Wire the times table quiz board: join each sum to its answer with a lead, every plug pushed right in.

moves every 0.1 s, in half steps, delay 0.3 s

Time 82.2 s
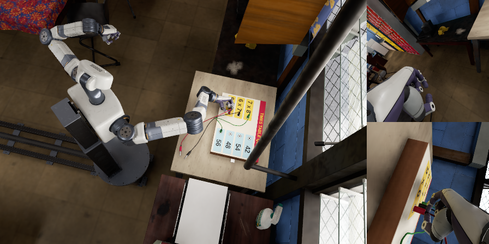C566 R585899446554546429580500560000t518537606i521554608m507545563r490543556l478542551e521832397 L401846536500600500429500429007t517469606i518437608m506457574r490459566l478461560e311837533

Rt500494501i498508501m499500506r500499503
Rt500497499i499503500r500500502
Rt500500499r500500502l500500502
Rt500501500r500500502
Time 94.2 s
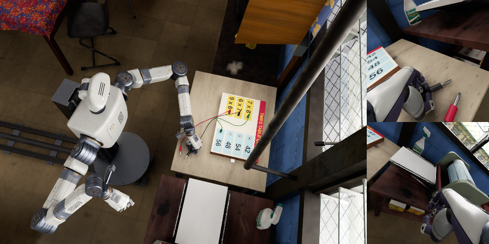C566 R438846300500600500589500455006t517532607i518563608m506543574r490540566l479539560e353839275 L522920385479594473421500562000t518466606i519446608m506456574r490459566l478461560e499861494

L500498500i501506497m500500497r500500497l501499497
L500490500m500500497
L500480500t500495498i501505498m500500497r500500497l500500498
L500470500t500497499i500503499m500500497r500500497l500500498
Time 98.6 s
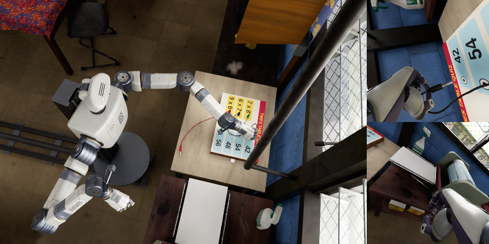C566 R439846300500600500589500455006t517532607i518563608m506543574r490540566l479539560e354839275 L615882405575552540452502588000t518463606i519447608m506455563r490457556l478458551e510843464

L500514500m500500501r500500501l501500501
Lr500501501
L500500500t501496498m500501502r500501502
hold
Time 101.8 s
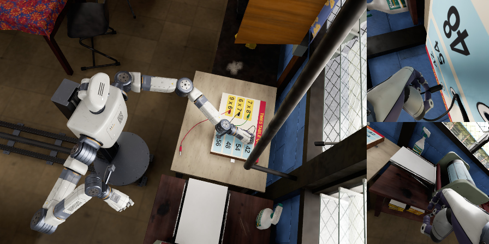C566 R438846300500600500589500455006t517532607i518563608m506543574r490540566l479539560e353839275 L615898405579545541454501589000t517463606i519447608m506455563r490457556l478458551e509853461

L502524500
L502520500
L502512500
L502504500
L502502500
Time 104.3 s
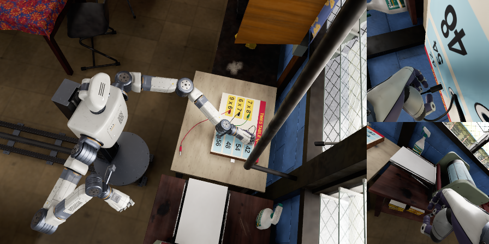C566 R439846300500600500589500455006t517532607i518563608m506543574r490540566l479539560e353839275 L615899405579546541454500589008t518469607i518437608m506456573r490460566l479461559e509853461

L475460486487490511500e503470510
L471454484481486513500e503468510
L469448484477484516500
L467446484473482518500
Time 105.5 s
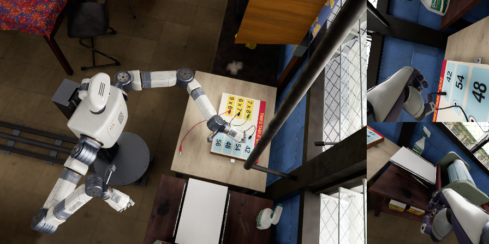C566 R439846300500600500589500455006t517532607i518563608m506543574r490540566l479539560e353839275 L590882397550580532429518568008t518469607i518437608m506456574r490460566l479461559e509843471

L396526499471480522500e489520539
L396528499471482522500e488518535
L396528499471482522500e488522531
L396528497471480520500e488526527
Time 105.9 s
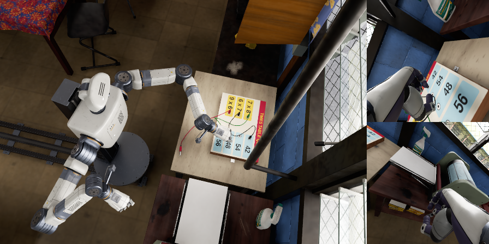C566 R439846300500600500589500455006t517532607i518563608m506543574r490540566l479539560e353839275 L569887396535591520418520554008t518469607i518437608m506456574r490460566l479461559e507847479

L398528499471480520500
L396528497471480520500
L396530499471480522500
L398528499471480522500
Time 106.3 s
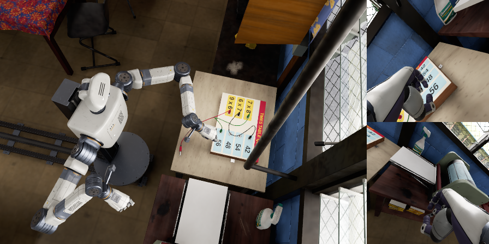C566 R438846300500600500589500455006t517532607i518563608m506543574r490540566l479539560e353839275 L547892396521598504409518538008t518469607i518437608m506456574r490460566l479461559e505852486

L406532500473482520500e483532519
L414536498475484518500e483534517
L424542499479486515500e483534513
L438546500483488511500e483536511
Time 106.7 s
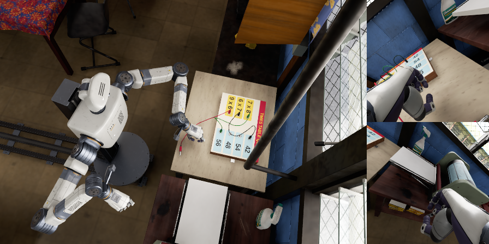C566 R438846300500600500589500455006t517532607i518563608m506543574r490540566l479539560e353839275 L526898395507599486403511522008t518469607i518437608m506456574r490460566l479461559e502859491

L450550501485492509500
L458548499489494509500
L466542500491494509500
L474532500492494507500
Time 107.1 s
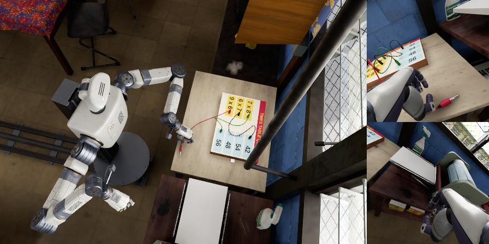C566 R438846300500600500589500455006t517532607i518563608m506543574r490540566l479539560e353839275 L512907394501596472401504512008t518469607i518437608m506456574r490460566l479461559e498866493

L484522501
hold
hold
hold
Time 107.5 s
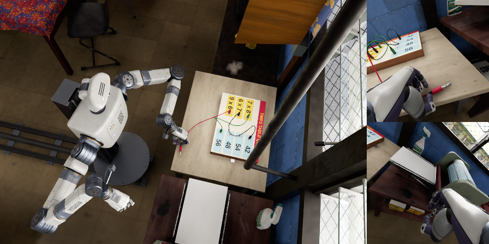C566 R439846300500600500589500455006t517532607i518563608m506543574r490540566l479539560e353839275 L505914394497594466400500508008t518469607i518437608m506456574r490460566l479461559e495872495

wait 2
L504504500
L508510497
L510516497
L510518499
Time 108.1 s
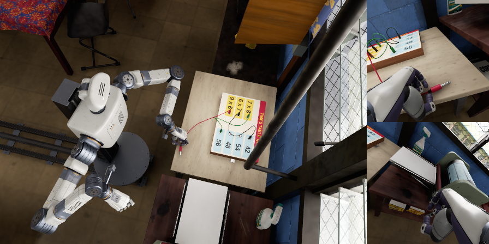C566 R439846300500600500589500455006t517532607i518563608m506543574r490540566l479539560e353839275 L505915394497594466400500508008t518469607i518437608m506456574r490460566l479461559e494873495

L506520500
L504520500
L500516500
L500512500
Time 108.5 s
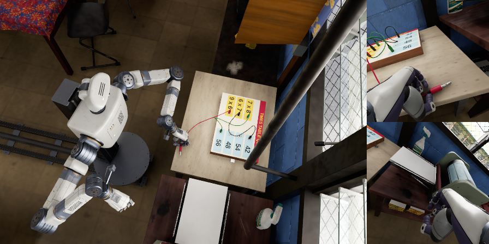C566 R439846300500600500589500455006t517532607i518563608m506543574r490540566l479539560e353839275 L507918394497594466400500508008t518469607i518437608m506456574r490460566l479461559e494874495

hold
hold
L500506500500502500500t499500500
Li500501500
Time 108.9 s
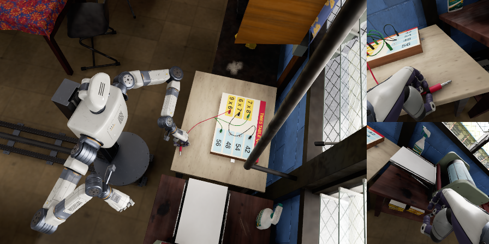C566 R438846300500600500589500455006t517532607i518563608m506543574r490540566l479539560e353839275 L507920394497594466400500508008t518469606i518437608m506456574r490460566l479461559e493875495

L500504500500500500500
Lt499495500i500505500
hold
Li501505500
Li501505500
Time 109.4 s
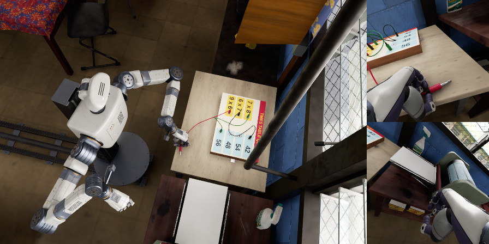C566 R438846300500600500589500455006t517532607i518563608m506543574r490540566l479539560e353839275 L507920394497594466400500509007t518469606i518438608m506456574r490460566l479461559e493875496

hold
Lt500503500i500505500
Lt500501500i500501500
Lt500497498i500503498m500500498r500500498l500500499
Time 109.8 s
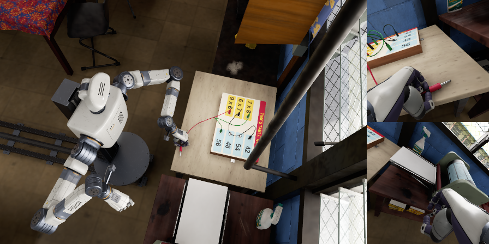C566 R438846300500600500589500455006t517532607i518563608m506543574r490540566l479539560e353839275 L507920393497594466400500508000t518464606i519443608m506456574r490460566l479461559e493875495

Lt501493497i501504497m500500497r500500497l500500497
Lm500500497l501500497
Li501505498m500500497r500500497
L500498500t501496499m500500497r500500497l501499498
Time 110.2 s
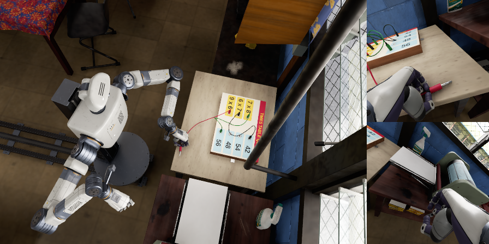C566 R438846300500600500589500455006t517532607i518563608m506543574r490540566l479539560e353839275 L507921393497594466400500508000t518465606i519446607m507456574r490460566l479461559e493875495

L500490500t501495498m500500497l500500498
L500480500t500495498m500500497r500500497l500500498e508486499
L500470500t500497499i500503499m500500497l500500498
L500464500m500500497r500499498
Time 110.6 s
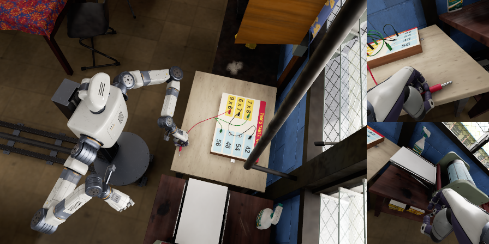C566 R438846300500600500589500455006t517532607i518563608m506543574r490540566l479539560e353839275 L507921394497594466400500508000t518464605i519447607m507456570r490460562l479460556e493875495

L500464500m500500497l500499499
L500470500m500500499
L500480500r499499499
L502490500
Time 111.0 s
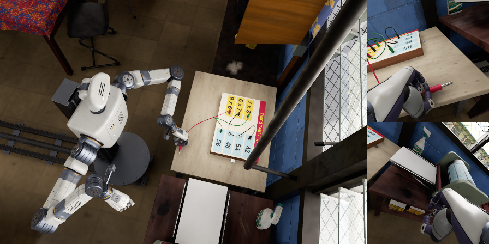C566 R438846300500600500589500455006t517532607i518563608m506543574r490540566l479539560e353839275 L507916394497594466400500508000t518464606i519447608m507456566r490460559l479460553e494873495

hold
L500500500
hold
L500498500
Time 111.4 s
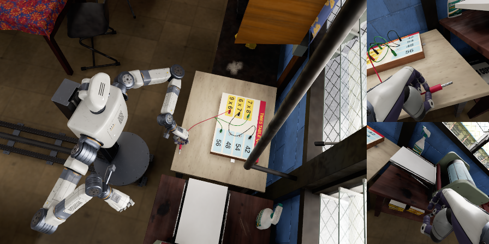C566 R439846300500600500589500455006t517532607i518563608m506543574r490540566l479539560e353839275 L507911394497594466400500508000t518464606i519447608m507456565r490459558l479459553e495871495

L502482500504502498500
L506464500510506493500
L514444503515510489500
L527436510521514487500e523450490
L546436521523516484500e518442503
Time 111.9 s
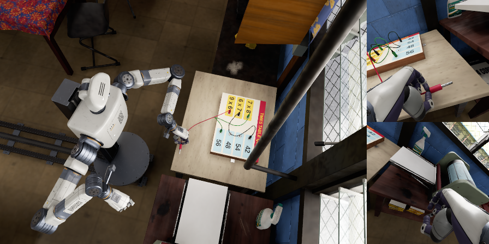C566 R439846300500600500589500455006t517532607i518563608m506543574r490540566l479539560e353839275 L507909394498594467400501509000t517464606i519447608m507456565r490459558l478459553e496870495

L560442532525516484500e511440515
L575452543525516484500
L586460550525514482500
L590468554525514482500i501504498r500499500
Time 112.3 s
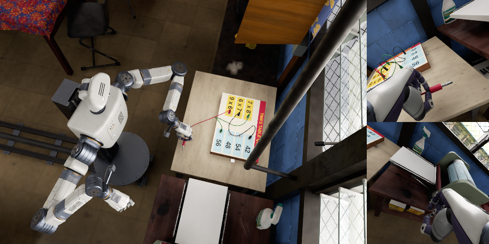C566 R438847300500600500589500455006t517532607i518563608m506543574r490540566l479539560e353839275 L514897397505598481402508519000t518464606i519447608m507456565r490459558l478459553e500862493

L590468554523514484500t501495498m500500499r500499499
L590468554523516484500t501494498i501505497l500499499
L590468554523516482500i501506497m500499498r500499498
L590470554525516482500t500493497i501507496
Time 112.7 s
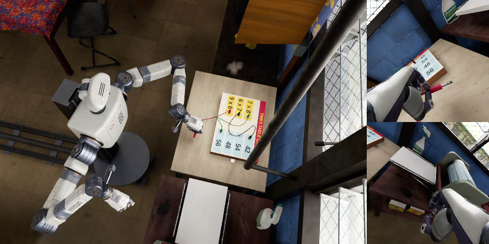C566 R438846300500600500589500455006t517532607i518563608m506543574r490540566l479539560e353839275 L531889408515599497406515531000t518464606i519447608m507456565r490458558l478459553e499853500

L592470554525514482500t501492496l500500499e491474519
L590470550525514482500i502507496
L587472544525516482500
L582478527525516482500
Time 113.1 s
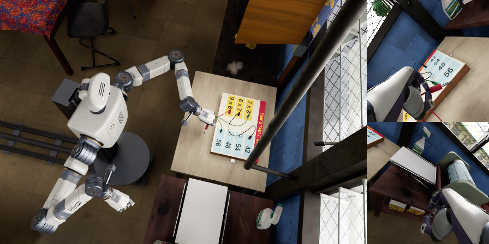C566 R438846300500600500589500455006t517532607i518563608m506543574r490540566l479539560e353839275 L550883419526596511412519544000t517463606i519447608m507455563r490457556l478458552e496848505

L581484509527516482500
L575492483527518482500
L572496463529518480500
L569502449529518480500e534494436
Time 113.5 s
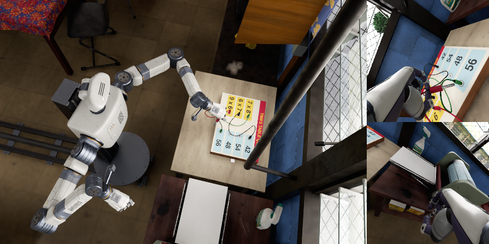C566 R438846300500600500589500455006t517532607i518563608m506543574r490540566l479539560e353839275 L567877427539589524420520556000t518463606i522447608m507455563r490457556l478458551e496844506

L568504445529518480500
L568504445529520478500
L565508448529520478500
L559514456529518480500
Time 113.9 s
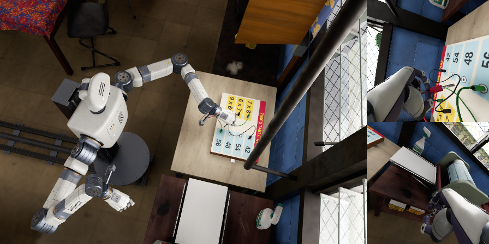C566 R439846300500600500589500455006t517532607i518563608m506543574r490540566l479539560e353839275 L583877420553577535430517569000t518463606i522447608m507455563r490457556l478458551e502844496

L552524464529518480500
L543536477527518480500
L531544488525518482500
L522544499521516485500
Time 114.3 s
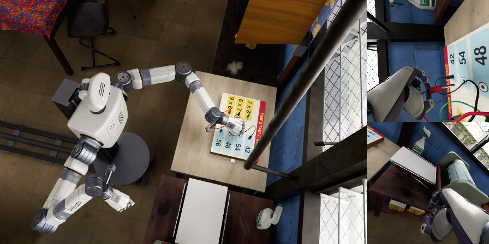C566 R439846300500600500589500455006t517532607i518563608m506543574r490540566l479539560e354839275 L596878411567561541441510580000t518463606i522447608m507455563r490457556l478458551e507844483

L514542501517512487500t500495498i498505497e498516496
L506534502511508491500t500497499i498503498
L502524500508504495500m500501501r500500501l501500501
L500514500504502498500i500504498
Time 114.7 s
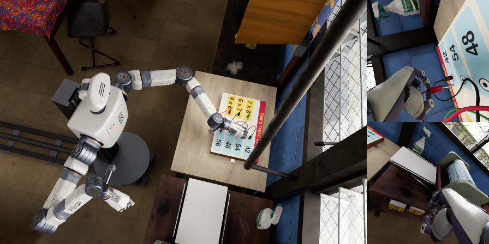C566 R439846300500600500589500455006t517532607i518563608m506543574r490540566l479539560e353839275 L602885409578546542452502588000t518463606i522447608m507455563r490457556l478458551e508848477

Lm500501502
hold
hold
hold
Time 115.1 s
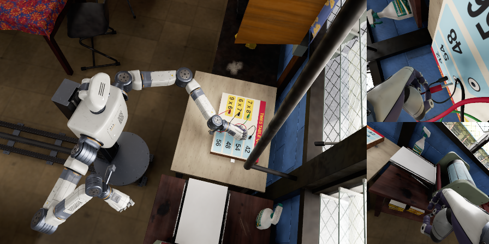C566 R439846300500600500589500455006t517532607i518563608m506543574r490540566l479539560e353839275 L603890409581541542454500589000t517463606i519446608m507456564r490457557l478458552e508851476

L496500494
L491500489
L487504485
L487506489
L490508499
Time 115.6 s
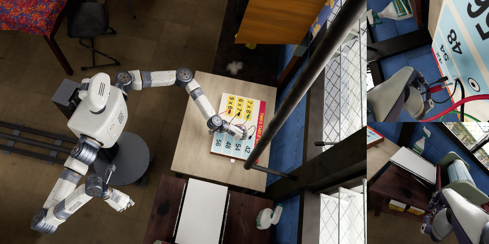C566 R439846300500600500589500455006t517532607i518563608m506543574r490540566l479539560e353839275 L603889408581541542454500589000t517463606i519446608m507456565r490457557l478458552e508851476

L493506511
L495504522
L496502526
L496502526
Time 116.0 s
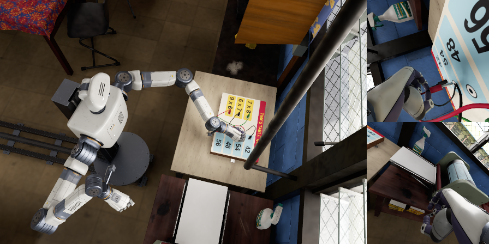C566 R439846300500600500589500455006t517532607i518563608m506543574r490540566l479539560e353839275 L600891407581541542454500589000t517463606i519446608m507456565r490457557l478458552e508851476

L497502522
L501500508
L506496496
L509494483
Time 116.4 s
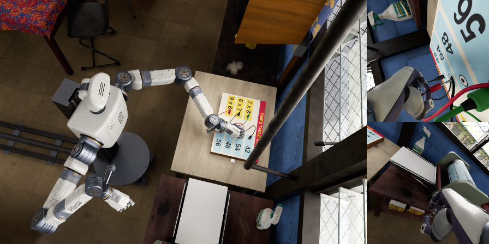C566 R438846300500600500589500455006t517532607i518563608m506543574r490540566l479539560e353839275 L599891412581541542454500589000t517463606i519446608m507456565r490457557l478458552e506852480

L509492477
L509492477
L509492483
L505496490
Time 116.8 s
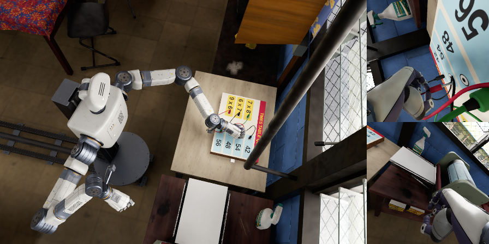C566 R438846300500600500589500455006t517532607i518563608m506543574r490540566l479539560e353839275 L601890411581541542454500589000t517463606i519446608m507456565r490457557l478458552e507852480

hold
L500500500
hold
hold
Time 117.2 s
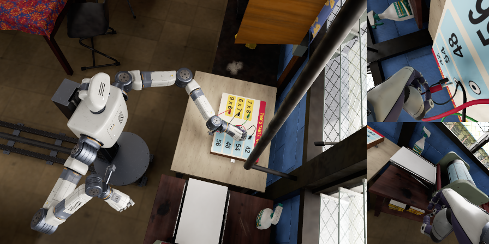C566 R439846300500600500589500455006t517532607i518563608m506543574r490540566l479539560e353839275 L602889407581541542454500589000t517463606i519446608m507456565r490457557l478458552e507851476

L494504496
L487508491
L487512491
L491510493e500498498
L496506498
L498502500
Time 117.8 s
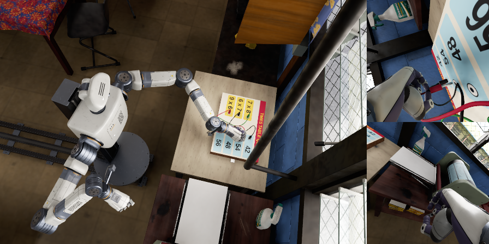C566 R439846300500600500589500455006t517532607i518563608m506543574r490540566l479539560e353839275 L601890406581541542454500589000t517463606i519446608m507456565r490457557l478458552e507852476

L501502508
L499502516
L500500524
L500500526
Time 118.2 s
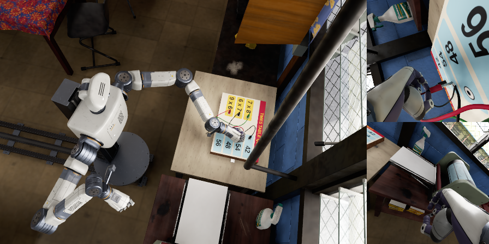C566 R439846300500600500589500455006t517532607i518563608m506543574r490540566l479539560e353839275 L600891406581541542454500589000t517463606i519446608m507456565r490457557l478458552e508852476

L500500526
L500500526
L500500526
L502500524
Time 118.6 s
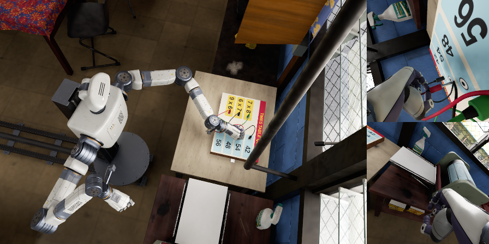C566 R439846300500600500589500455006t517532607i518563608m506543574r490540566l479539560e353839275 L600891410581541542454500589000t517463606i519446608m507456565r490457557l478458552e507852479

L499500514
hold
hold
hold
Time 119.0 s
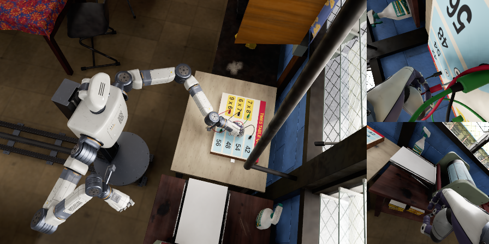C566 R439846300500600500589500455006t517532607i518563608m506543574r490540566l479539560e353839275 L600891415581541542454500589000t517463606i519446608m507456565r490457557l478458552e506851483

L504500494
L505498486
L505498480
L505498478
L505498480
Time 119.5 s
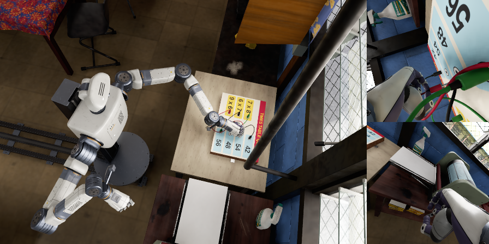C566 R438846300500600500589500455006t517532607i518563608m506543574r490540566l479539560e353839275 L600891415581541542454500589000t517463606i519446608m507456565r490457557l478458552e506851484

L507494480
L507492480
L507490483
L503494490
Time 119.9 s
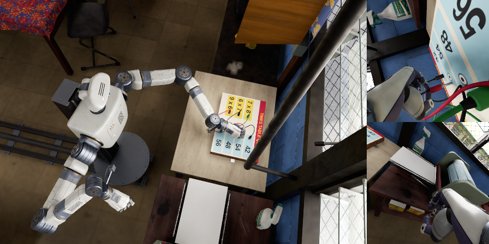C566 R439846300500600500589500455006t517532607i518563608m506543574r490540566l479539560e353839275 L601891411581541542454500589000t517463606i519446608m507456565r490457557l478458552e507852480

L502496496
hold
hold
L500506500
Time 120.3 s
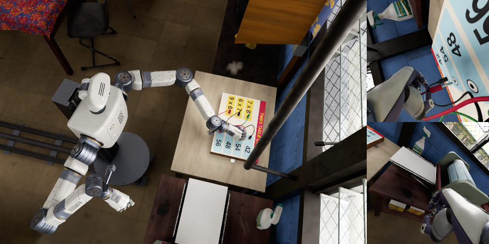C566 R439846300500600500589500455006t517532607i518563608m506543574r490540566l479539560e353839275 L602890408581541542454500589000t517463606i519446608m507456565r490457557l478458552e507851477

L500510500
L500512500
L500508500
L500508500
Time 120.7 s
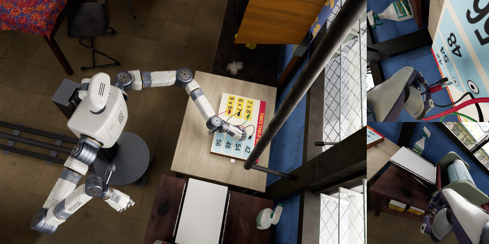C566 R438846300500600500589500455006t517532607i518563608m506543574r490540566l479539560e353839275 L602890408581541542454500589000t517463606i519446608m507456565r490457557l478458552e507851476

L500510500
L496510502498500502500
L494510502
L492510505496500504500e500494506
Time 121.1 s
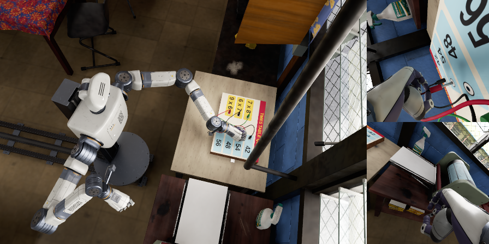C566 R439846300500600500589500455006t517532607i518563608m506543574r490540566l479539560e353839275 L602892408581541542454500589000t517463606i519446608m507456565r490457557l478458552e507852476

L492514503496500506500
L496516502496500506500
L498522500
L500522500t501496498i501505497
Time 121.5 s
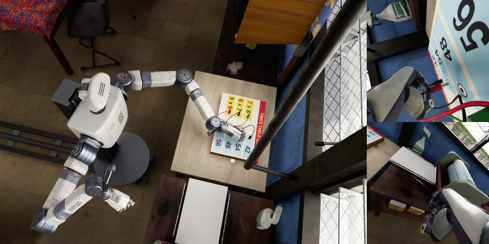C566 R438846300500600500589500455006t517532607i518563608m506543574r490540566l479539560e353839275 L601894408580543541454501589000t517463606i519446608m507456565r490457557l478458552e507853477

L502516500t501495498i501506497m500499499
Lt501494497i501507496r500500499
L500514502t501493497m500499498l500500499
Li502508495
